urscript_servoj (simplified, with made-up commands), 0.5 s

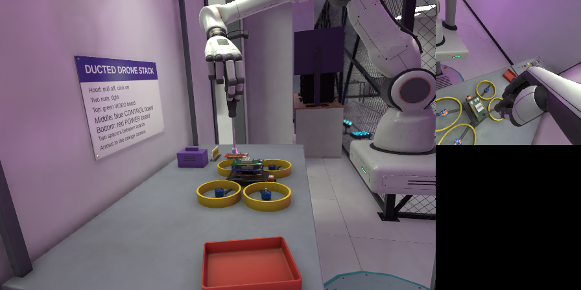R joints 4 24 77 -10 122 -164, 574 69 1165, 2 1 -100, -45 89 0, 23, tips 22 43 176, 34 89 178, 9 87 178, -14 61 80, -31 60 72. Torso joints 562. Base. Camera 383 887 1215, 28 -93 -25, -96 -27 -8
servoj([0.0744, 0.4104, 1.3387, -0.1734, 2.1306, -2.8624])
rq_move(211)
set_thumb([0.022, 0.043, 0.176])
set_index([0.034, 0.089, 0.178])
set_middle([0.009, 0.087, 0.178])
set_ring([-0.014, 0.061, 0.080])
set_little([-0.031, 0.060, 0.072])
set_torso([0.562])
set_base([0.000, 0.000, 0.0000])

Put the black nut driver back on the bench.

servoj([0.0547, 0.4061, 1.2774, -0.2272, 2.2073, -2.8525])
rq_move(239)
set_thumb([0.023, 0.060, 0.171])
set_index([0.033, 0.080, 0.176])
set_middle([0.008, 0.080, 0.175])
set_ring([-0.015, 0.061, 0.080])
set_little([-0.030, 0.060, 0.072])
set_base([0.000, 0.000, 0.0002])
